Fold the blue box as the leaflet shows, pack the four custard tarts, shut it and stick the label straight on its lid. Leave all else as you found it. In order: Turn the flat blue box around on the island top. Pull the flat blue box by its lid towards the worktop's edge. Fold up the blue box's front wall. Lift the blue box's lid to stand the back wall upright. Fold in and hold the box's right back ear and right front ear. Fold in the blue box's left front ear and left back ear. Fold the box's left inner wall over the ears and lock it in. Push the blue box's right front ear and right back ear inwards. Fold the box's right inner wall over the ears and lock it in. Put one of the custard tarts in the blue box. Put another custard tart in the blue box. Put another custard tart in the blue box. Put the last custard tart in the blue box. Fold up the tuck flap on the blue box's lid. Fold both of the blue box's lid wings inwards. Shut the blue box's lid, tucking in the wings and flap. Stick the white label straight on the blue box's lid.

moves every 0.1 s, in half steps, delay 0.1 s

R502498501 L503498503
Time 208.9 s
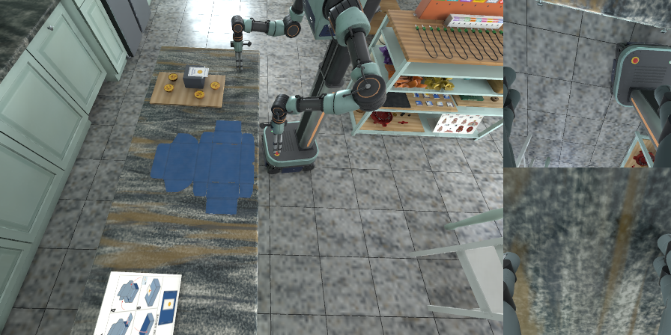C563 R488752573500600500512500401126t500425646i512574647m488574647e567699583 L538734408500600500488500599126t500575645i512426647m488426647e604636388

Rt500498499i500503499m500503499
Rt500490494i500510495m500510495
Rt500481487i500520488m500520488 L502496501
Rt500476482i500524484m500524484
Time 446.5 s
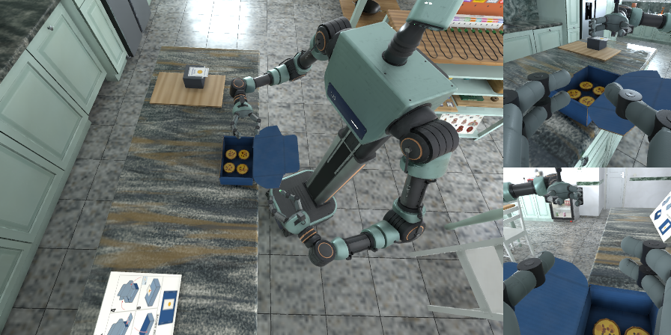C563 R503696392518510402402499482062t500460645i512540646m488539646e564691484 L530696320449510585586502551032t500525645i512476646m488476647e636692292

B516512426
B515512429
B513511436
B511510444
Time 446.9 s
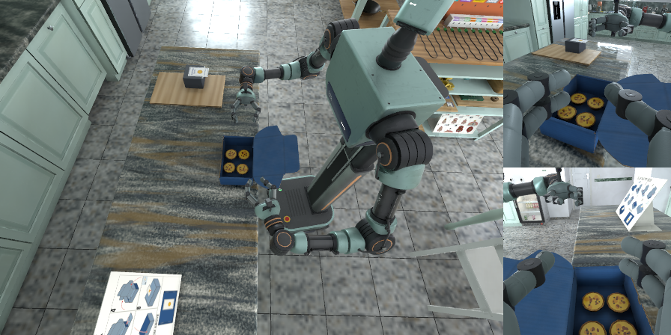C563 R501696410496510401400499504062t500460645i512540646m488539646e581691486 L511696334469510595595502531032t500525645i512476646m488476647e608692283

B509508454
B507506466
B504504477
B502501491
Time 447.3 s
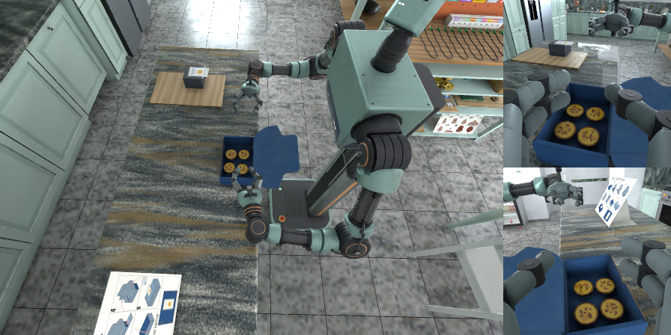C563 R502696421481510402402499518062t500460645i512540646m488539646e592691485 L501696345483510598599502517032t500525645i512476646m488476647e590692281

hold
hold
hold
hold
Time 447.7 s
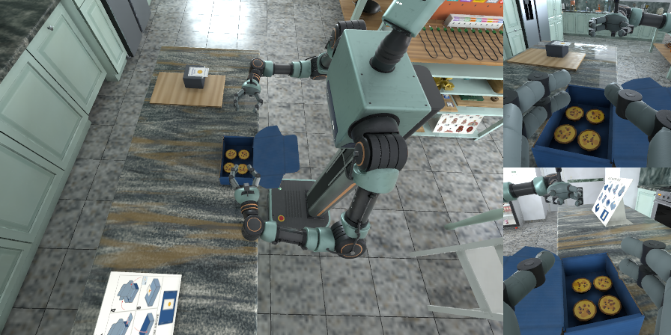C563 R502696423480510403402499520062t500460645i512540646m488539646e593691485 L500696346485510598599502515032t500525645i512476646m488476647e588692281

hold
R526510504503498515500t500508500i500492500m500492500 L526510494498502517500t500504500i500495500m500496500
R552520510504496532500t500503500i500498500m500498500 L551520486497504531500
R566524515506496539500t500511498i500492499m500491499 L566524485496504539500
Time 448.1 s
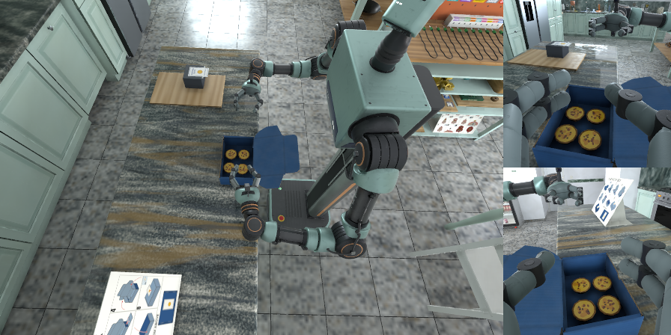C563 R503697423480510403402495519060t500461645i512538646m488538646e595691486 L501697346485510598599506515033t500526645i512476646m488476647e589691280

R566524515506496539500t500505500i500495500m500495500 L567524484497504540500
R560526513506496539500 L561524484497504540500
R556526511506496539500t500502501i500496501m500496501 L557526483496504539500
R556526514506496539500t500506499i500495499m500495499 L556526485496504539500
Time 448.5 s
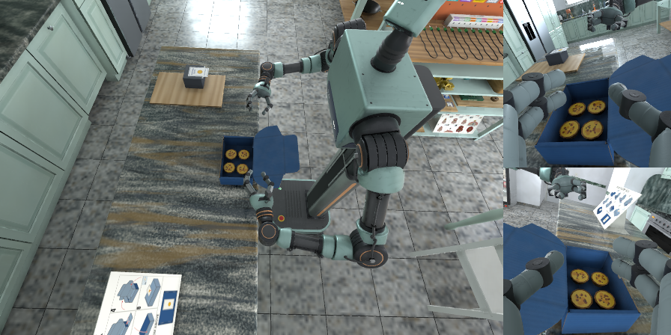C563 R517702426480508402407466516045t500469645i512532646m488531646e606685492 L515703342485508598593535512040t500529645i512472646m488472647e601685273

R559526514506496539500t500516496i500488498m500488498 L558526484496504539500
R560526513504496538500t500503500i500497500m500497500 L561524484496504539500
R560524513504496538500t500496501i500502501m500502501 L561524484496504539500
R560526513506496539500 L560526486497504540500
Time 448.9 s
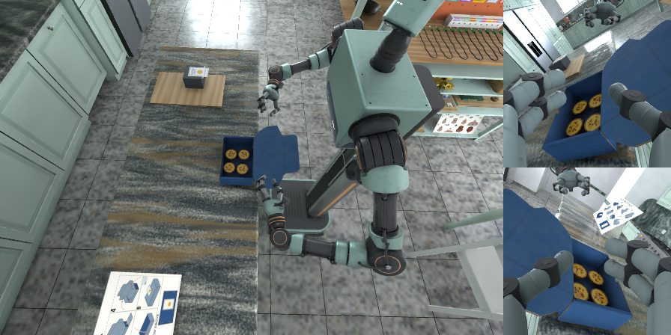C563 R529708429480506402420441512027t500479643i512523645m488523645e615678497 L527708339485507599580560508040t500529645i512472646m488472647e609678268

R559526514507496541500 L558526484497504540500
R559526514506496539500i500501500 L558526484496504539500
R558526513506496539500 L560526486496504539500
R560528510506496539500 L561526487494504540500
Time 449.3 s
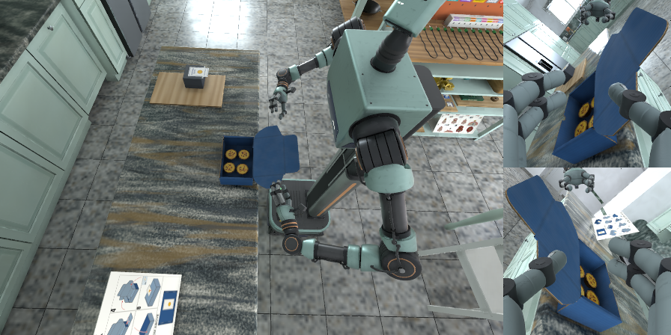C563 R542714431481505402440420507039t500471645i512528647m488528647e621672499 L539714336486505599560580505040t500529645i512472646m488472647e616672265

R560528504506496536500 L559526493496504539500
R558532484507496535500 L559532514497504534500
R551536459505496531500 L554536539496504529500
R534530439503496518500 L536530560498504517500
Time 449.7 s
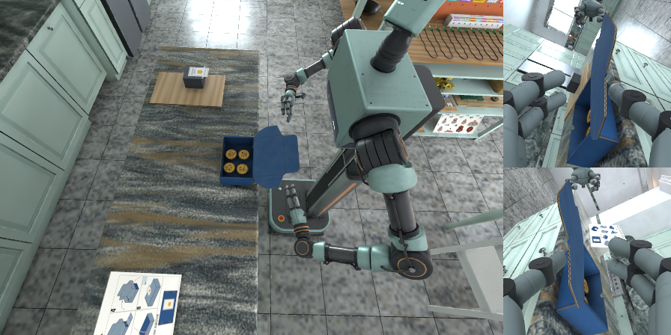C563 R554720431482505402464407502039t500471645i512528646m488528647e628670497 L552720335487504599535593501040t500529645i512472646m488472647e622670267

R517522428 L518524571499502507500
R503512429 L508514570
R500506436 L502504565
R498502441 L500500561498500499500
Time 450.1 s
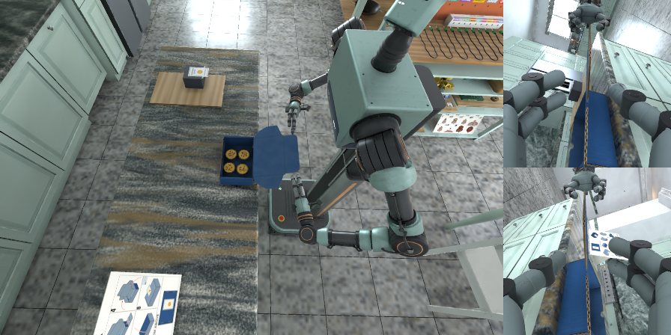C563 R559726417483504401472404501039t500471645i512528646m488528647e635679481 L558726349488503599527596500040t500529645i512472646m488472647e630679283

R497500445 L500500555
R498498466 L501500533
hold
R500500500500500500500
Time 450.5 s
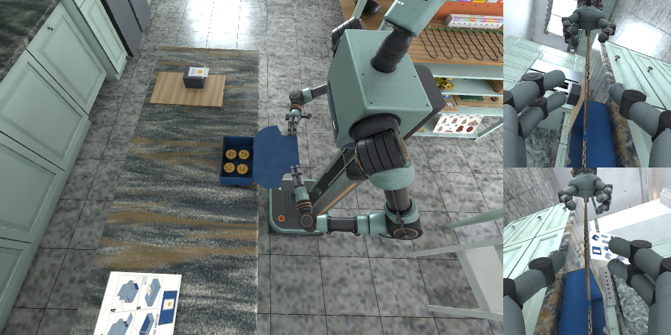C563 R559726406483504401472404501039t500471645i512528646m488528647e637684469 L558726360487504599528596500040t500529645i512472646m488472647e633684294

hold
hold
R500498500
L497498500
hold
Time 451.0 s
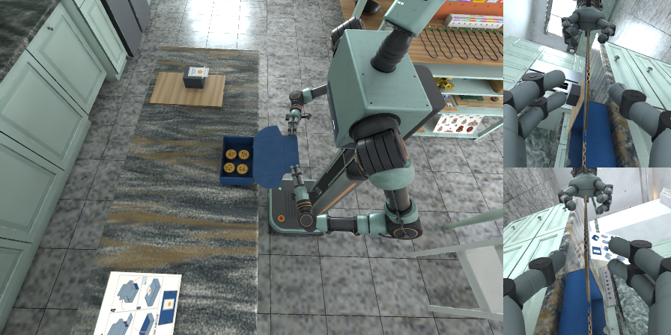C563 R559726406483504401472404501039t500471645i512528646m488528647e637684469 L558726360488504599528596499040t500529645i512472646m488472647e633684294

hold
hold
Rt500504500i500495500m500495500 Lt500496500i500504500m500506500
hold
Rt500504500m500495500 Lt500496500i500504500
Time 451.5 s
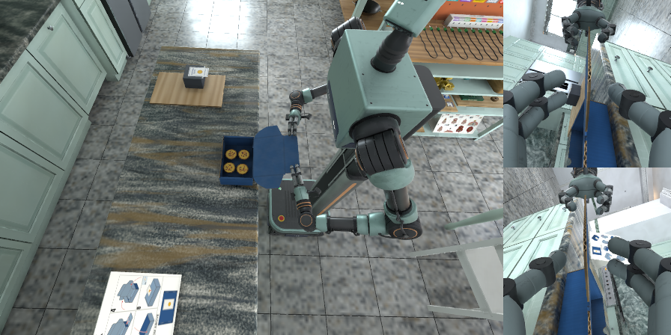C563 R559726406483504401472404501036t500473645i512526646m488526647e637684469 L558726360488504599528596499037t500528645i512473646m488474647e633684294

Rt500504500i500495500m500495500 Lt500496500i500504500m500506499
Rt500504500i500495500m500495500 Lt500496500i500504500m500506500
Rt500504500i500495500m500495500 Lt500496500i500504500
Rt500504500i500495500m500495500 Lt500496500i500504500m500505500
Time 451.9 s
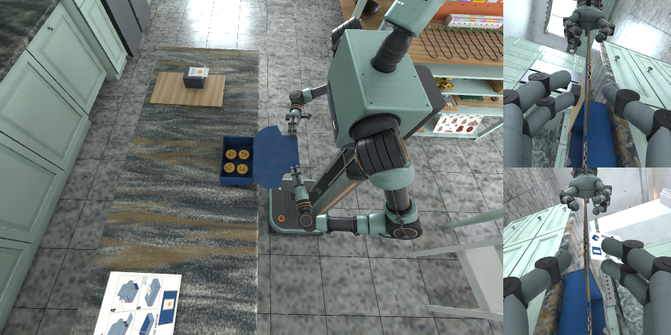C563 R559726406483504401472404501025t500478645i512520646m488520647e637684469 L558726360488504599528596499026t500523645i512478646m488481647e633684294

Rt500504500i500495500m500495500 Lt500496500i500504500m500505500
Rt500504500i500495500m500495500 Lt500496500i500504500m500505500
Rt500504500i500495500m500495500 Lt500496500i500504500m500505500
Rt500504500i500495500m500495500 Lt500496500i500504500m500505500
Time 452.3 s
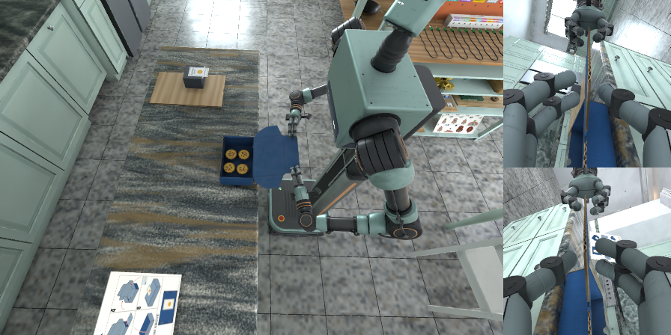C563 R559726406483504401472404501015t500482645i512515647m488515647e637684469 L558726360488504599528596499017t500518645i512482646m488486647e633684294

Rt500504500i500495500m500495500 Lt500496500i500504500m500505500
Rt500504501i500495500m500495500 Lt500496500i500504500m500505500
Rt500504501i500495500m500495500 Lt500496500i500504500m500505500
Rt500504500i500495500m500495500 Lt500496500i500504500m500505499
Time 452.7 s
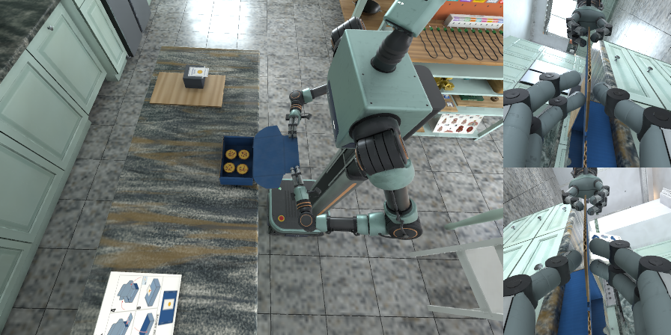C563 R559726406483504401472404501005t500487645i512510647m488509647e637684469 L558726360488504599528596499007t500514645i512486646m488492647e633684294

Rt500506500i500495500m500496500 Lt500496500i500504500m500504499
Rt500502500i500499500m500499500 Lt500498500i500504500m500501499
Rt500509496i500494497m500493497 Lt500501500i500504500
Rt500517491i500487493m500486493 Li500504500m500501500
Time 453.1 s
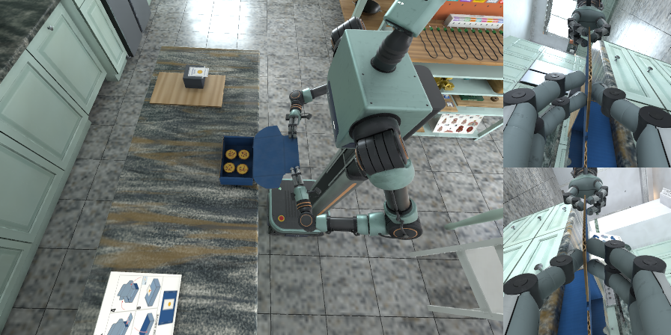C563 R559726406483504401472404501000t500489646i512507647m488507647e637684469 L558726360488504599528596499002t500511646i512491646m488493647e633684294

Rt500523487i500482491m500481490 Li500504500m500501500
Rt500521487i500483491m500482490 Lt500491497i500505498m500506498
Rt500522487i500483491m500482490 Lt500483492i500510494m500513493
Rt500522488m500482491 Lt500477487i500515491m500518490
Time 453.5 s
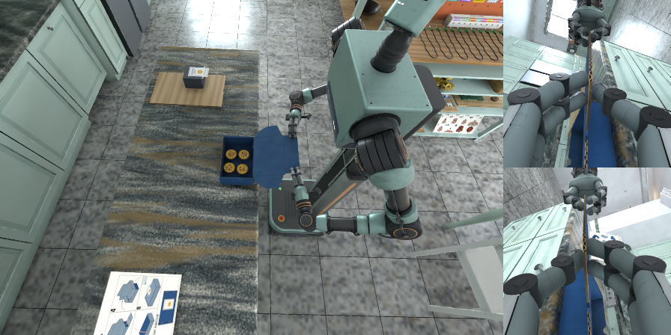C563 R559726406483504401472404501000t500491645i512506646m488505646e637684469 L558726360488504599528596499000t500510645i512494646m488494647e633684294

Lt500479489i500515492
Lt500479489i500515492
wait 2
R499494502500498484500 L497494497500502484500
R496490502499498467500 L494488498501502469500
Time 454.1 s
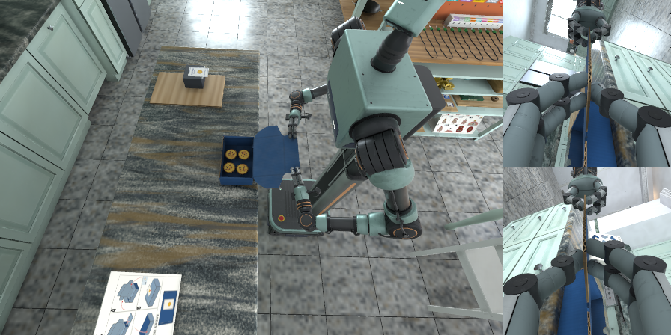C563 R559726406484504401471404501000t500491645i512505646m488505646e637684468 L558726360488504599529596500000t500509644i512494645m488495646e633684294

R493488502499498462500 L493486499501504462500
R493486502497498461500 L493486499500504460500
R490488502497496461500 L490486499500502460500
R490490502497496461500 L490488499501502462500
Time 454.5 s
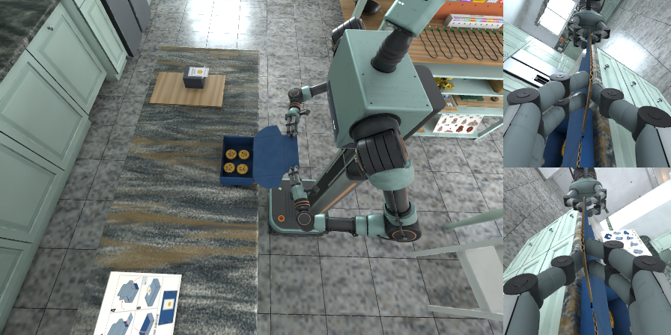C563 R558723406487507401446416502000t500491645i512505646m488506647e636684471 L556723360492507599554584498000t500509645i512495645m488494646e632684292

R490490502497498461500i500484492m500480490 L490488499503502460500i500513493m500519490
R490490502497498461500 L490488499501502462500
R489490501499498462500 L487490500501502462500
R487492502497498461500 L487490500503502460500
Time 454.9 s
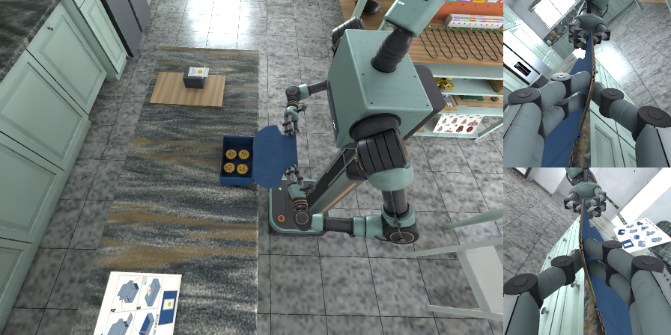C563 R556721406491508401425434502000t500491645i512504646m488507647e634685472 L555721360495508600575566498000t500509645i512496645m488493646e630685291

R487492502497498461500 L487492500501502462500
R487494502497498461500 L486492501500502460500i500511494m500520490
R486494501497498461500 L486492501500500460500
R486494501498500459500 L486494501500500460500
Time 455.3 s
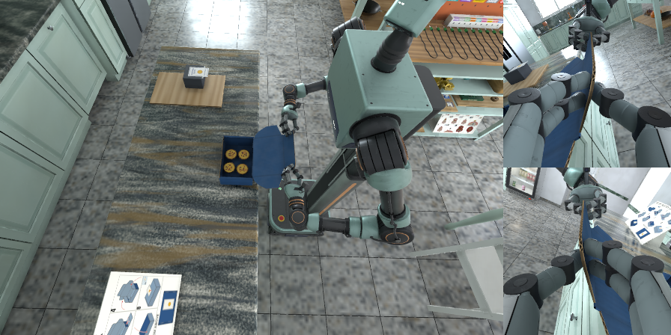C563 R554719406494508401409458502000t500491645i512504646m488507647e631686473 L552719360498508600591542498000t500509645i512496645m488493646e627686290

R486496501500500460500 L486494501500500460500
R486496501499500462500 L486494501500500460500
R486496501500500460500 L486494501500500460500
R486498501500500460500i500486493m500479489 L486496501499500462500
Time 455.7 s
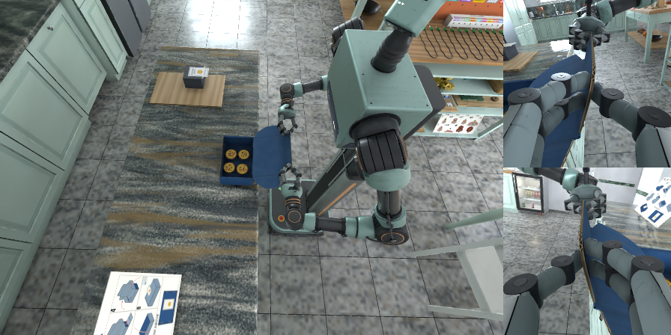C563 R551718406496509401401485503000t500491645i512504646m488507647e628688473 L549718360501509600599515498000t500509645i512496645m488493646e624688291

R486498501500498460500 L484496500497500461500
R487500502501498462500 L486498501497500461500
R487500502501500462500 L486498501497500461500
R487502502501500462500 L486500501497500461500
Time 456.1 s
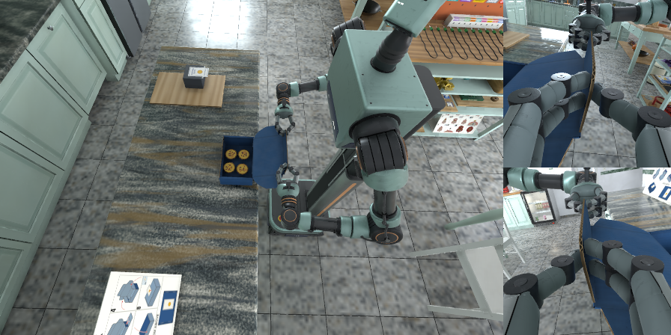C563 R547718406499511401401513502000t500491645i512504646m488507647e624690472 L546718360504511599599486498000t500509645i512496645m488493646e620690291

R487502502501498462500 L486500501499502462500
R489504501501498459500 L487502500497502461500
R489504501501500462500 L487502500496502462500
R489504501501498462500 L487502500496500462500
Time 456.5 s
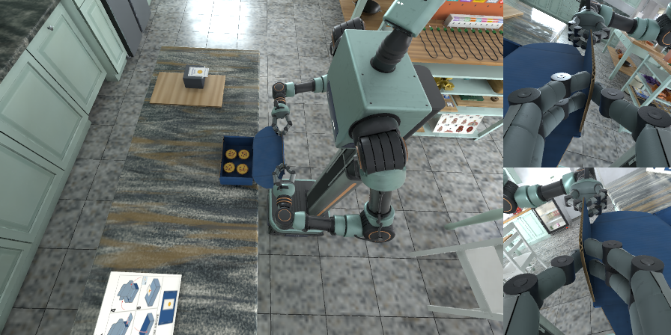C563 R544718406503512401409541502000t500491645i512504646m488507647e620693471 L543718360508512599591459498000t500509645i512496645m488493646e616693293

R489506501500498460500 L487504500497500461500t500479488i500510495m500521489
R490506502501498462500 L489504501499502462500
R490508502503498460500 L489506501499502462500
R490508502501498462500 L489506501499502462500
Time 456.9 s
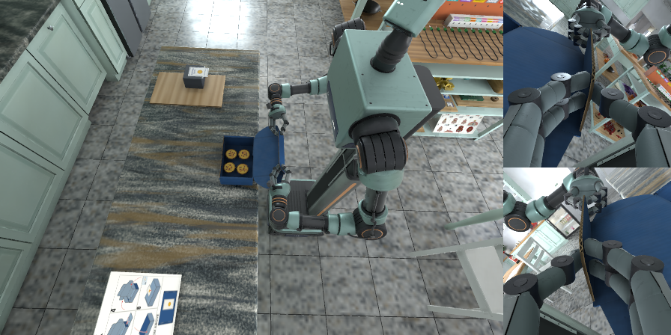C563 R542719407508511401423564502000t500491645i512504646m488507647e615696468 L540719360512511599576435498000t500509645i512496645m488493646e611695295

R492510501500500460500 L490508499497500461500
R492510501499500462500 L490508499499500462500
R493510502499500462500 L492508501499500462500
R493508502499500465500 L492508501499500465500
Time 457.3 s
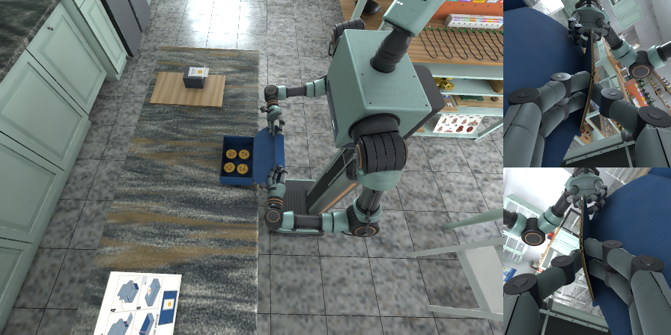C563 R539721406511508401445583501000t500491645i512504646m488507647e611698466 L538721360515508599555416499000t500509645i512496645m488493646e607698298

R499506502500500476500 L496506499500500476500
R502502501501500493500 L500500500501500493500m500520490
R507500501500500513500 L506498500501500511500
R510496501498500527500 L508496499501498527500
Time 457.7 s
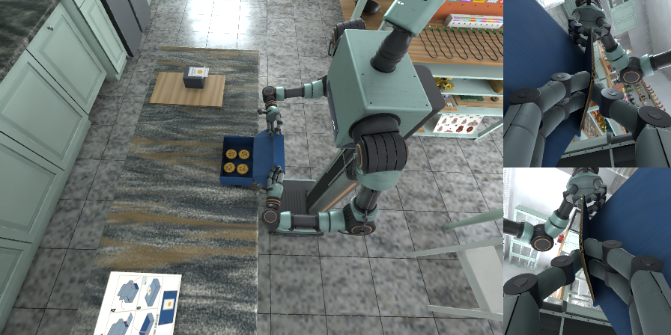C563 R538722407512508401455589502000t500491645i512504646m488507647e608699464 L537722360517507598545411499000t500509645i512496645m488493647e604699300

R511494502500500534500 L508492499502498534500m500521488
R511492502500502537500 L510490501503498537500
R511492502499502538500 L510490501503500537500
R511490502499500538500 L511490499503500537500
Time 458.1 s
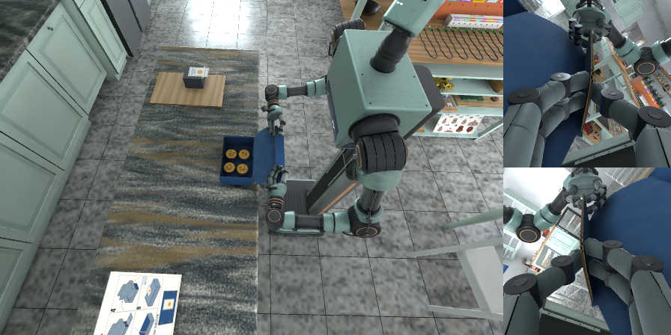C563 R540721407509510401434575502000t500491645i512504646m488506647e612697466 L539721360513510599566425499000t500509645i512495645m488494646e608697298

R513492500500500537500 L511492499503500537500
R510492501500500537500 L508492499501500535500
R510492501500500537500 L508492499501500535500
R511494502499500538500 L511492499503498537500
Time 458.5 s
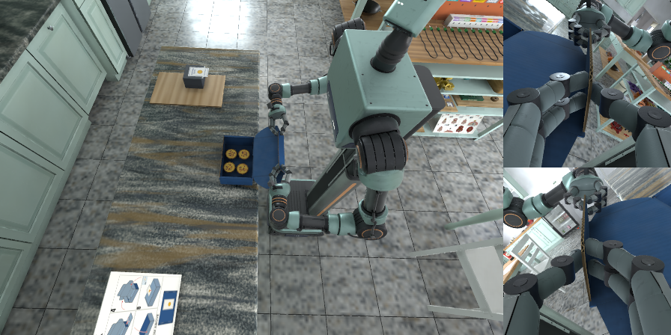C563 R542719406506512401416555502000t500491645i512505646m488506647e616695468 L541719360510512599584445498000t500509645i512495645m488494646e611695295

R514494502499500538500 L513492500503498537500
R514496502498502536500 L514494499503500537500
R514496502497502537500 L514494499504500535500
R514496502497500537500 L514496499504500535500
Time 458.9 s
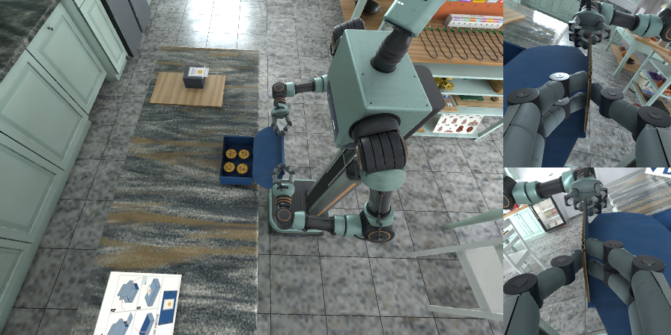C563 R545718406501512401405530502000t500491645i512505646m488505646e620693470 L543718360506512599595470498000t500509644i512495645m488494646e616693293

R514496502499500538500 L516496500503500537500
R516498500499500538500 L517496499503500537500
R516500500498500536500 L515498497504500535500
R514500502498500533500 L514498499504500532500
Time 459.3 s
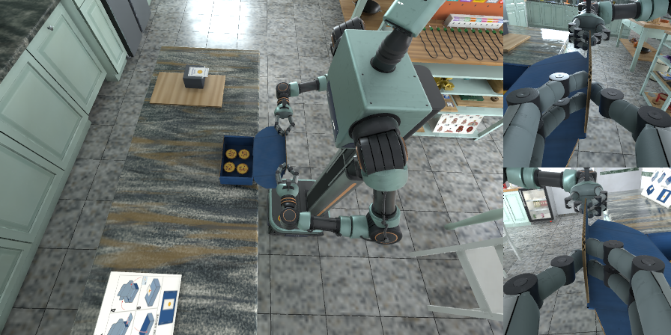C563 R548718406498511401400503502000t500491645i512505647m488505646e624690472 L546718360503511599600497498000t500509644i512494645m488494646e620690291

R510500501497500521500 L508498499503500521500
hold
Ri500484492 Li500512495m500519490
hold
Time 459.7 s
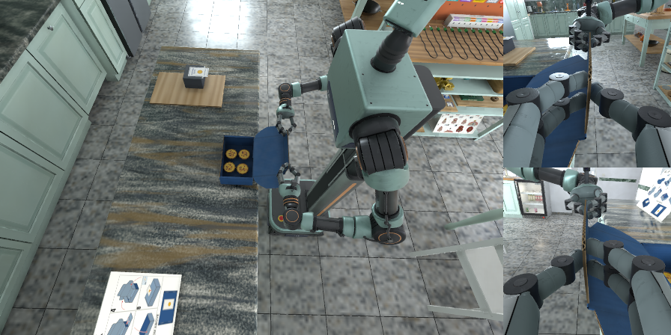C563 R549718406497510401401490502000t500491645i512505647m488505646e627689472 L548718360501510600599510498000t500509644i512494645m488494646e622689291

Rt500517492i500488494m500485493 L501500498500500500500t500484491i500509496m500515493
R502500504500500503500t500506498i500496498m500495498 L503500497500500503500t500494498i500503499m500505498
R502500507t500499500i500501500m500501500 L501500496t500501500i500499500m500499500
R502500507500500503500t500498500i500502500m500502500 L502498494500500503500t500502500i500498500m500498500
R502500510500500506500t500497499i500503499m500503499 L501498490500500506500t500503499i500497499m500497499
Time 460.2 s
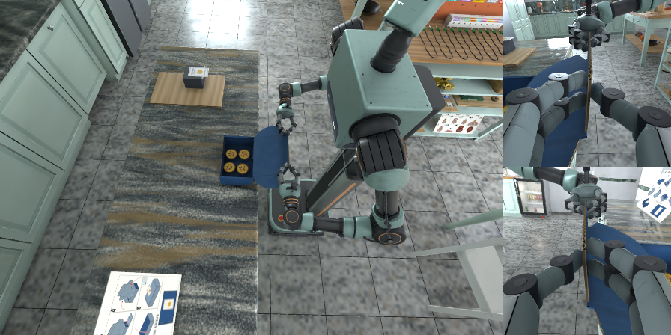C563 R549718407496510401401489502000t500489646i512507647m488507647e627689473 L548718360501509600599511498001t500511645i512493646m488493646e622689291

R503500521501500511500t500496499i500504499m500504499 L503500479501500511500t500503499i500496499m500496499
R505500534500500518500t500489500i500513500m500513500 L503502466500500518500t500513500i500487500m500486500
R507500551501500527500t500484500i500518500m500518500 L505500449501500527500t500515501i500483501m500483501
R508500565500500534500t500488500 L505500436500500534500
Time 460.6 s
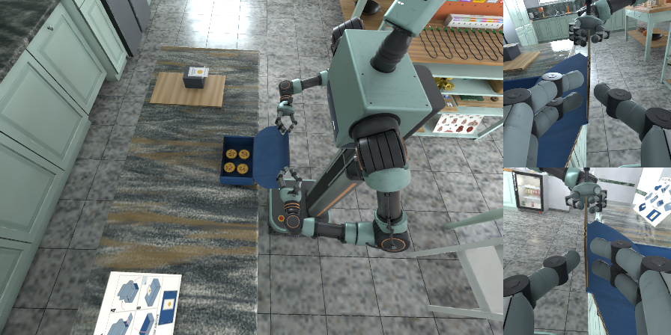C563 R550718412495510401402478502015t500482646i512514646m488514646e627686479 L548718354500509600598522498015t500518645i512486645m488485646e622686285

R508500570501500538500i500509500m500509500 L506502429500500537500
R506502569500500540500 L505504430500498540500
R502506559503502539500 L498506441499496538500
R494510550506506539500 L492510451496494539500i500499500m500499500
